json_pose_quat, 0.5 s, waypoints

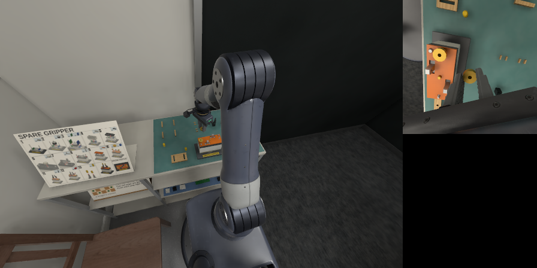R 497 28 156, 1 0 -100, 89 45 1, 24. Base. Head -13 52. Camera 15 151 732, 60 -15 -79, -23 -97 1
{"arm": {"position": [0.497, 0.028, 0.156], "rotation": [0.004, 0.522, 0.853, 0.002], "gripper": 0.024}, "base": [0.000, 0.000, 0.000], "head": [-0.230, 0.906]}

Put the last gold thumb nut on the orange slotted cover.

{"arm": {"position": [0.437, -0.054, 0.163], "rotation": [0.002, 0.285, 0.958, -0.001], "gripper": 0.000}}
